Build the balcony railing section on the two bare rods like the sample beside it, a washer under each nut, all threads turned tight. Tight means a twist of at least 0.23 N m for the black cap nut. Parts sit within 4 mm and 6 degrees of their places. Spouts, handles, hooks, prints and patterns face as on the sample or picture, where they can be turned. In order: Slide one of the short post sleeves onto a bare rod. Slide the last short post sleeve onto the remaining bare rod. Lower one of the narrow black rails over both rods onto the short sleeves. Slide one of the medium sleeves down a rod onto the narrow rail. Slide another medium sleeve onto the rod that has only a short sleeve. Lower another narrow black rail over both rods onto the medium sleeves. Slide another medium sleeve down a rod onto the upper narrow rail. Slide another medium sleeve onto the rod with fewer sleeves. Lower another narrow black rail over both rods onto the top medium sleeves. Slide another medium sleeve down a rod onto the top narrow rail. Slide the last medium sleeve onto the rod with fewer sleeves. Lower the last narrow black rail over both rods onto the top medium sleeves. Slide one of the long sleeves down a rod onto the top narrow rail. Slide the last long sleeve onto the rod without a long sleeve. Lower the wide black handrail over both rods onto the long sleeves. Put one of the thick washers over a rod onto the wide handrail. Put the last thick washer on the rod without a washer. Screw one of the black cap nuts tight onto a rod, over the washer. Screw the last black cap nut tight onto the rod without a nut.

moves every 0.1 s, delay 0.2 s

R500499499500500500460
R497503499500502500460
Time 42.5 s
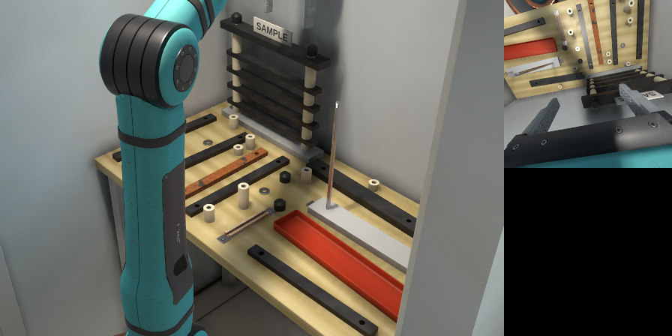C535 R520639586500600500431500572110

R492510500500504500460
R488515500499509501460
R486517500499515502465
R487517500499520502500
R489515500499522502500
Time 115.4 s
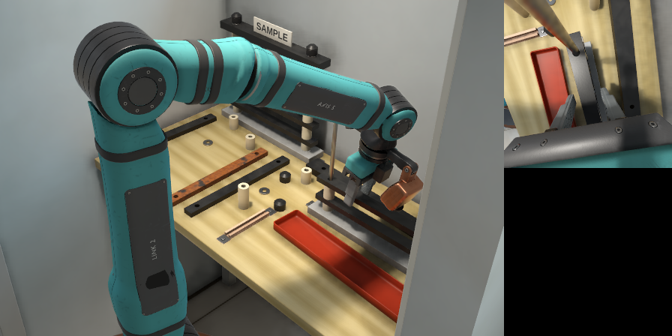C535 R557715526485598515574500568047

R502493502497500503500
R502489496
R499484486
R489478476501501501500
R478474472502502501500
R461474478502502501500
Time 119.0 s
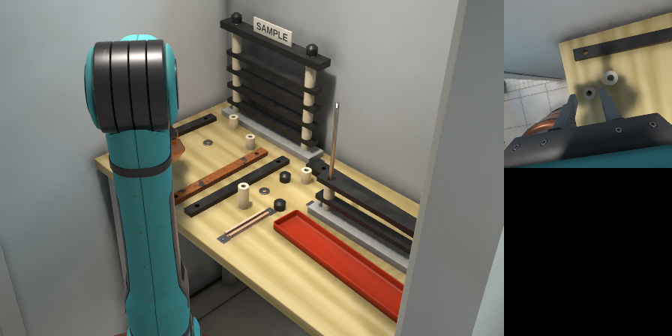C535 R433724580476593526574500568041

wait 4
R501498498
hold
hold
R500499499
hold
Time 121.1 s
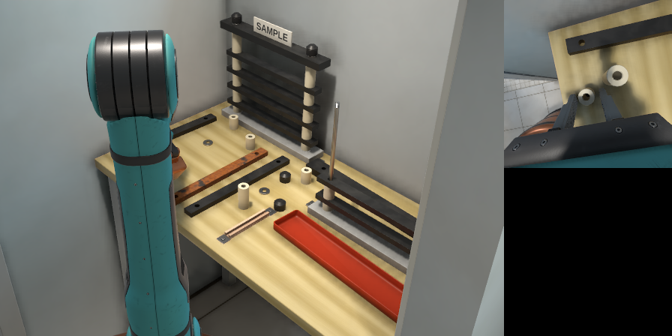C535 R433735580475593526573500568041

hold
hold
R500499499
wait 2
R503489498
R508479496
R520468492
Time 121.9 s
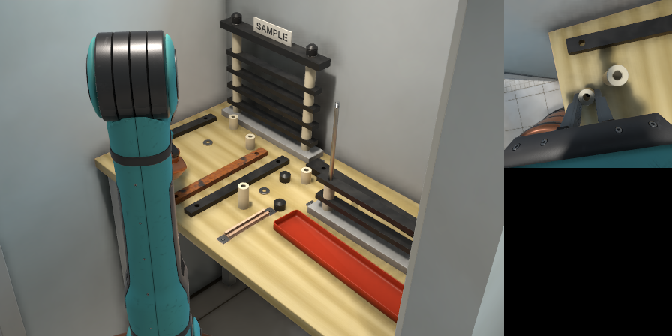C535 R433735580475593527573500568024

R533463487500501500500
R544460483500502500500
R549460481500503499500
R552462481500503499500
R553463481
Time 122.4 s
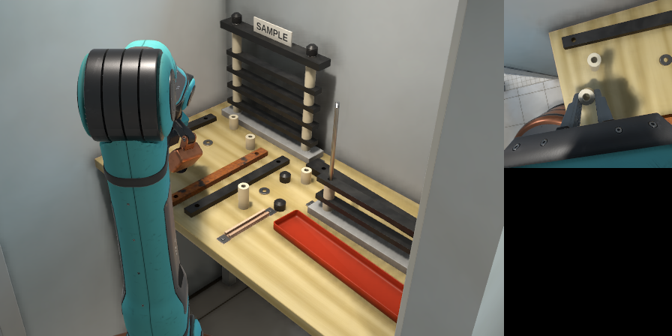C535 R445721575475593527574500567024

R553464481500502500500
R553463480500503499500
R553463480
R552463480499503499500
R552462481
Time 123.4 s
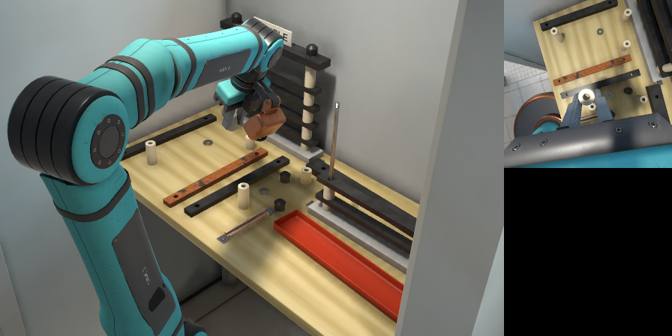C535 R492688558477593528579501561024

R553462482
R553463481500503500500
R553464480
R553465480500503500500
R554467480500503499500
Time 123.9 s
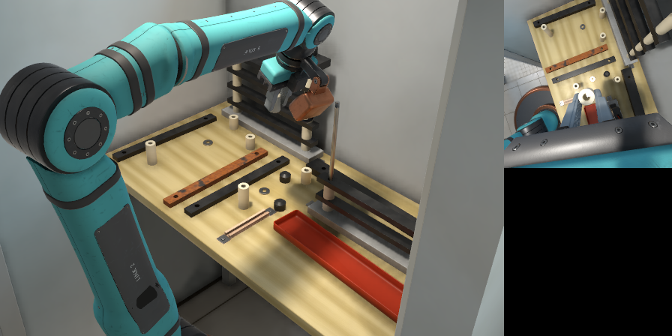C535 R515672550479593530581500558024

R554469479500503499500
R550475480
R543483483499502500500
R529495488
R516504494
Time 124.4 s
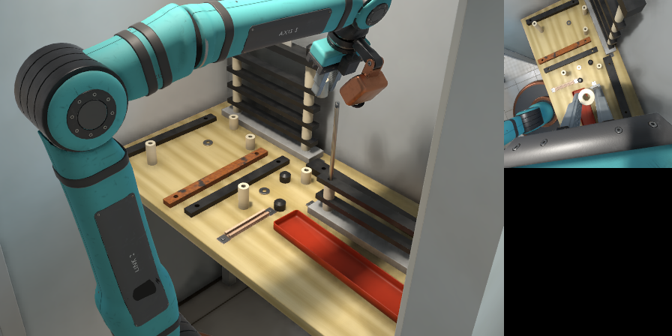C535 R538658541480593530583500556024

R505506497
R501503499
hold
hold
hold
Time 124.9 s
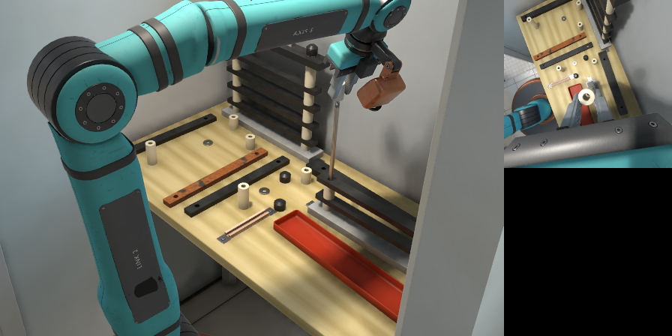C535 R544659539480593530584500555024

hold
hold
R499499500
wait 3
R499503499
R499506499
R499509499
R499510499
R499517499
R499526499
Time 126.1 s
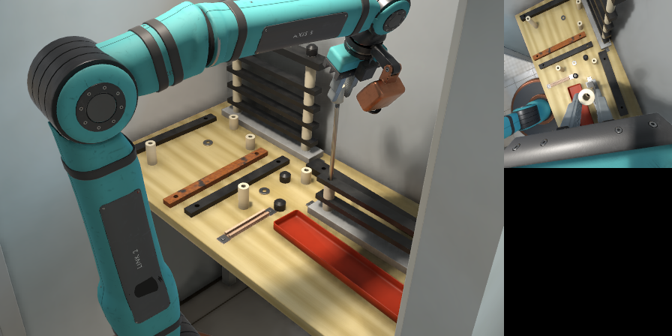C535 R544661539480593530584500555024

R499539499
R498549499
R499556499
R499559499
R499560499
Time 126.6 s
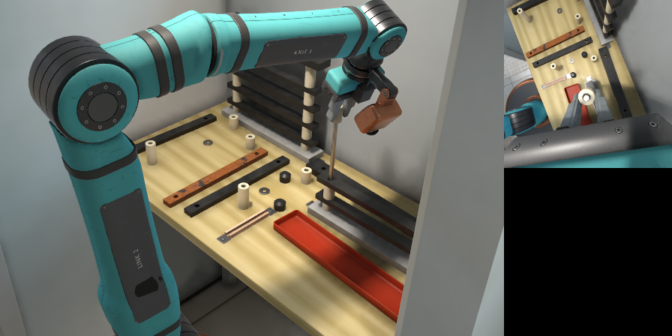C535 R544675539480593530584500555024

R499558499
R499551499
R499542500
R499529499
R499517499500500500522
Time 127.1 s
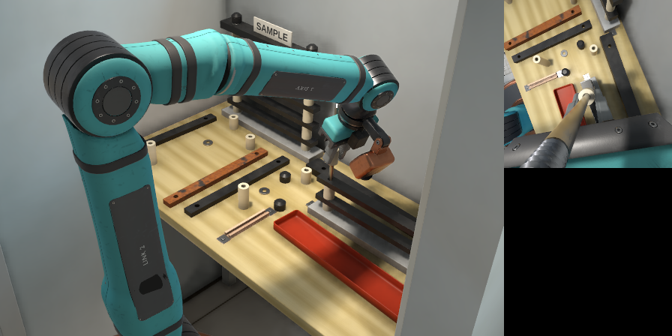C535 R544701539480593530584500555024

R499507499
hold
R499500500
hold
hold
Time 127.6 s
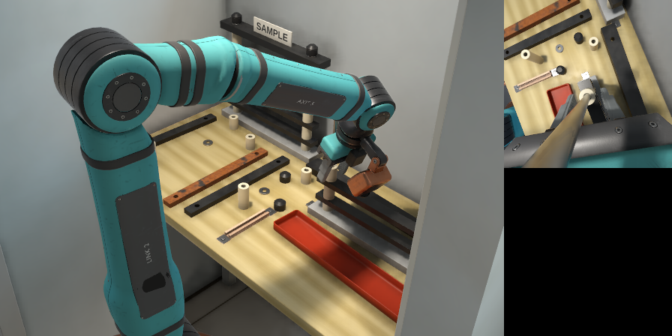C535 R544710539480593530584500555046

hold
R501496501499500502500
R503492502498501503500
R506483500498501503500
R505474494499503502500
R498467484500508501500
R489466476500514500500
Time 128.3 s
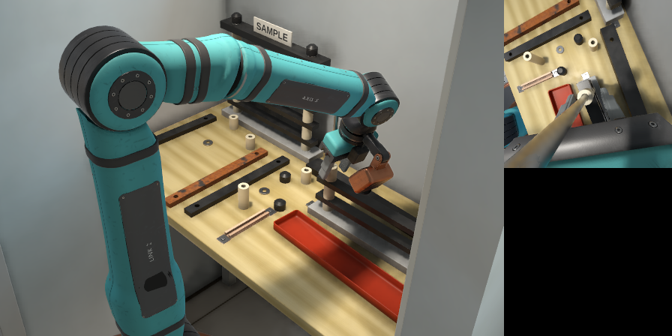C535 R545708540478593529584504554046

R475475474500518499500
R464486478500520499500
R454500492500518499500
R449508508500513499500
R451514527
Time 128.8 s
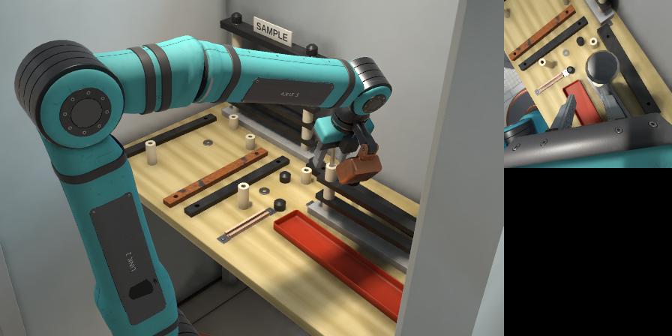C535 R539696531484593533593504536046

R455516541500500499500
R462517552501496500500
R467516558501493500495
R473516561501492500500
R477515563501491500500
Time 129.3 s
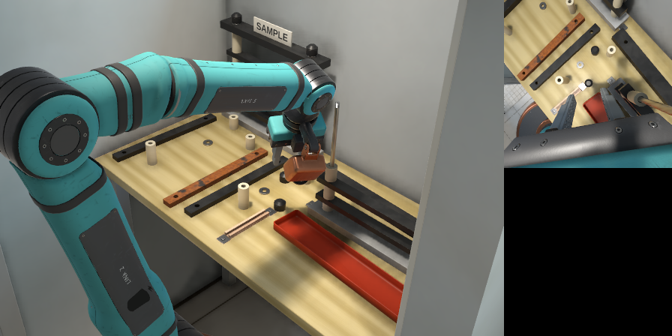C535 R519702543489594534597502526046

R481514565501491500500
R484514566501491500500
R486513566501491500500
R486513566501491499500
R485513566501490499500
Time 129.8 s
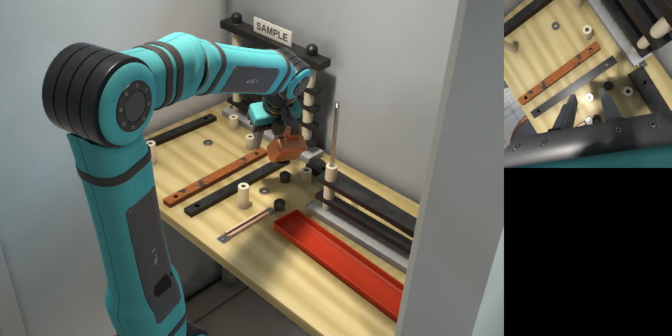C535 R509709570485593532593502538041

R485514565501490499500
R486516561501491500500
R487518553501493500500
R491519537501495500500
R495520520501497500500
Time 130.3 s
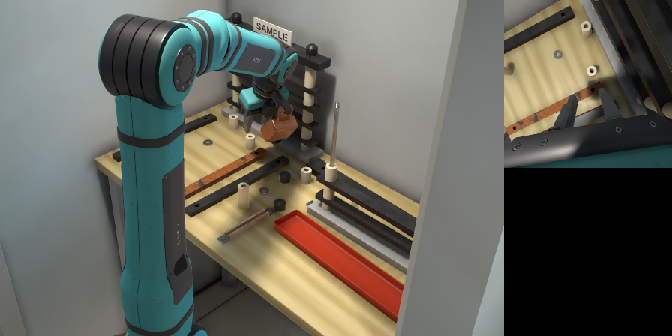C535 R502715599482594530586500550041

R498517507
R499514501
R500509500
hold
hold
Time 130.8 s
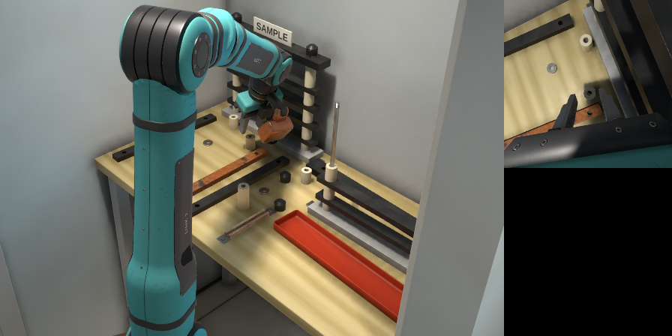C535 R500724609481593530584500554041

hold
hold
hold
R500498498
R501498498
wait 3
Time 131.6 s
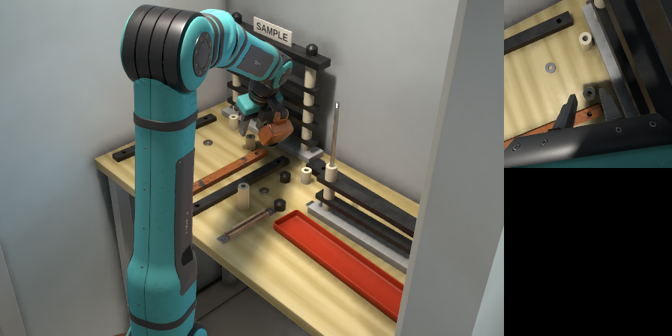C535 R500725609481593530584500554041

R500505499
R501512499
R501520499
R501522499
R500519498
R500514499
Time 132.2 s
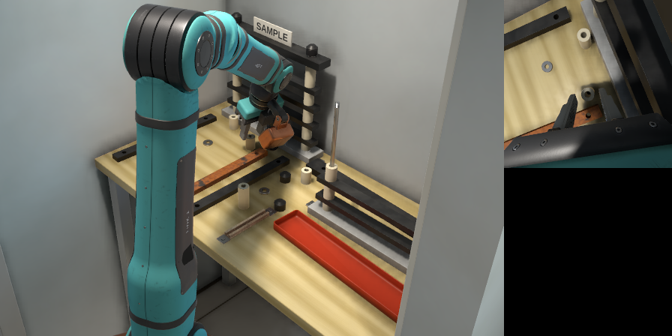C535 R500729609481593530584500554041

hold
R500502499
hold
R500499498500500500460
hold
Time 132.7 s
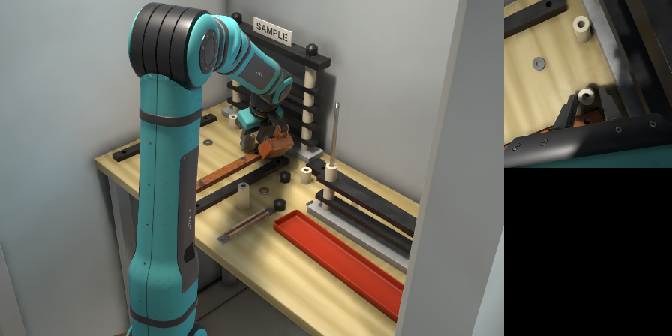C535 R501735609481593530584500554041

hold
hold
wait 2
R501489497500499500500
R503478493500497500500
R508463483501493500500
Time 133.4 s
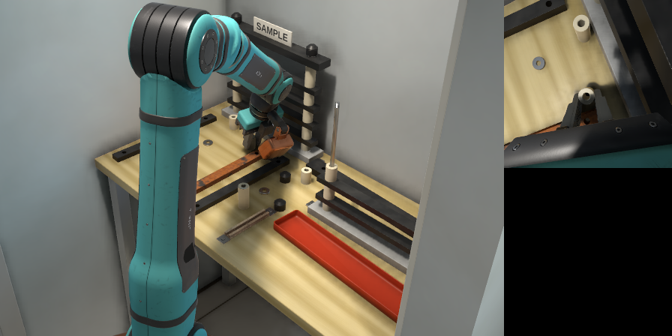C535 R501735609481593530584500554024

R512455473500488500500
R517450465500485500500
R519449461500483500500
R520449459500482500500
R520449458500481500500
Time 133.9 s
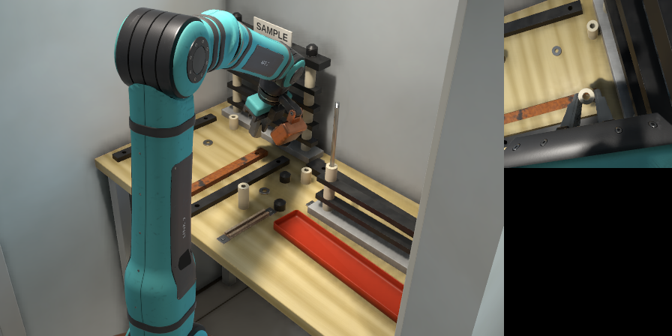C535 R505718599476593527575500566024

R520449458500481500500
R520450457500481500500
R520449458499481500500
R519449458499481500500
R520449459499481500500
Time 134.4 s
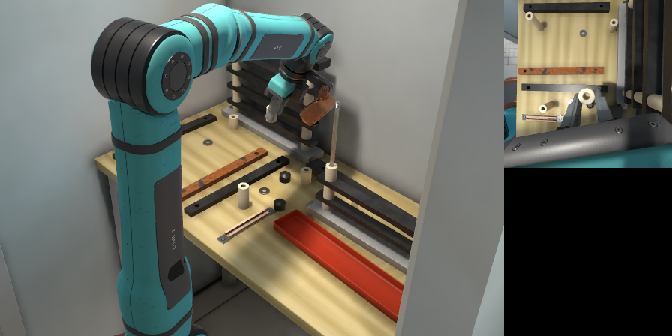C535 R514696581470593520553499585024

R520449458500480500500
R522450458500480500500
R523451457500480500500
R526454456499480500500
R529458454499480500500
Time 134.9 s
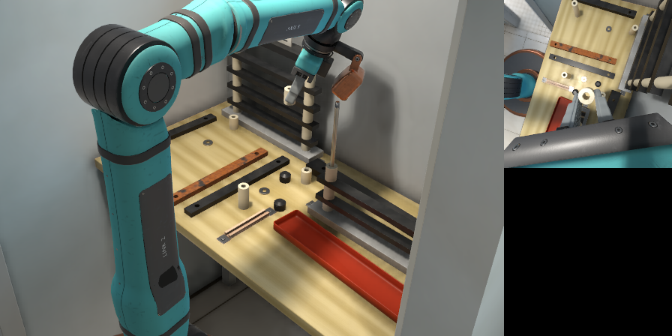C535 R523674562465593510526499597024

R534464453499479500500
R538470451499479500500
R542478450499479500500
R544484450499479500500
R547489450500480500500
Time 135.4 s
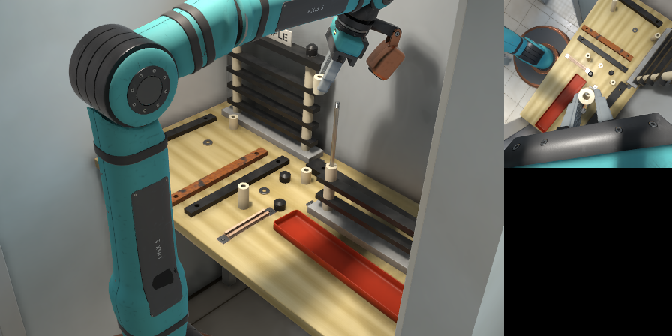C535 R538657542464593499495499600024

R548492451500480500500
R549496451499481499500
R550498452499481499500
R550500452499481499500
R551501452499481500500
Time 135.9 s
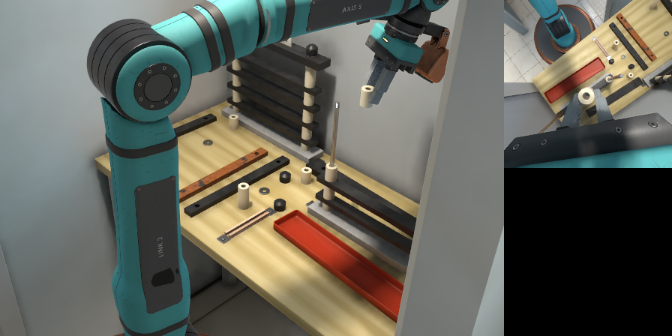C535 R558653520466593488465499594024

R551503452499481500500
R550505454499482500500
R546507458500484499500
R540510464500486499500
R527512476499490499500
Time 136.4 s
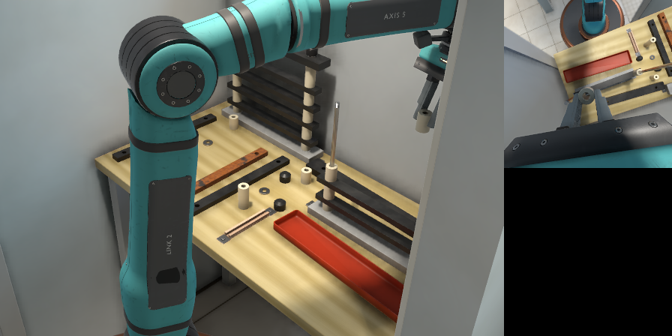C535 R581654499470593479441499581024

R515513487499494499500
R505509496
hold
hold
hold
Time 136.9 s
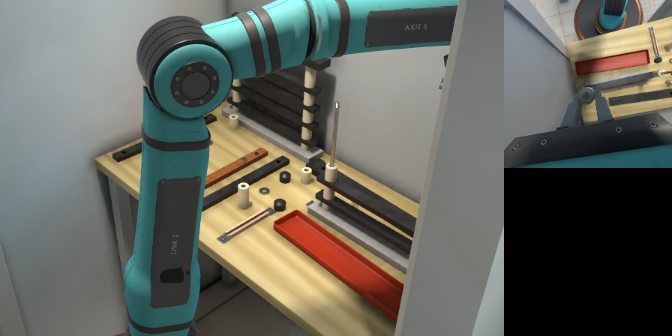C535 R590659491474593476432500573024

hold
hold
R498499500
R498499501
hold
hold
R498499500
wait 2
R499502500
R499505500
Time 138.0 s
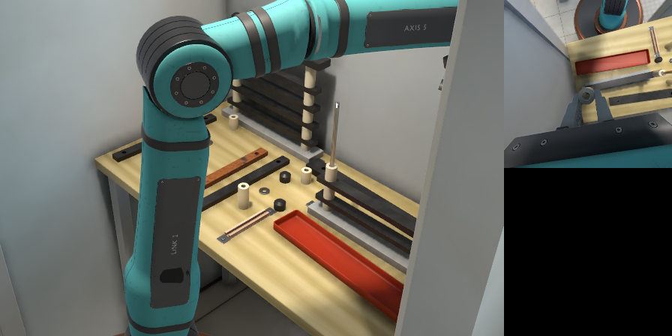C535 R590660491474593476432500573024

R499508500
R499510500
R499518500
R499527501
R499540501
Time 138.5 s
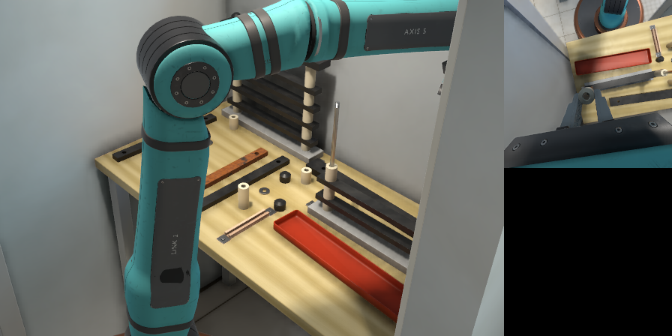C535 R590662491474593476432500573024

R499549500
R499556500
R499558500
R499558500
R499556500
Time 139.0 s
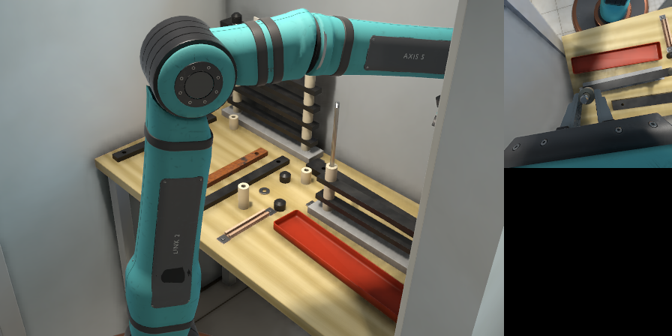C535 R590681491474593476432500573024

R499549500
R499540500
R499527500
R499516500500500500522
R499507500
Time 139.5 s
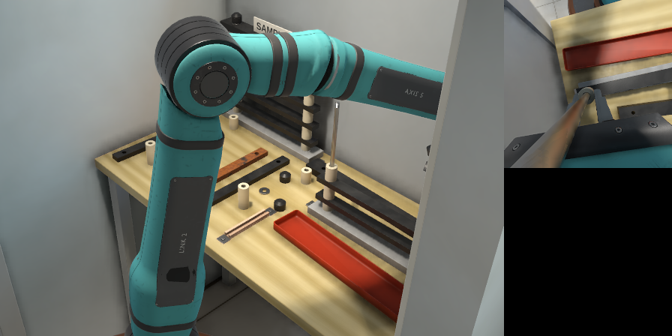C535 R590705491474593476432500573024

hold
hold
hold
hold
R497495502499500498500
R496491505497500497500
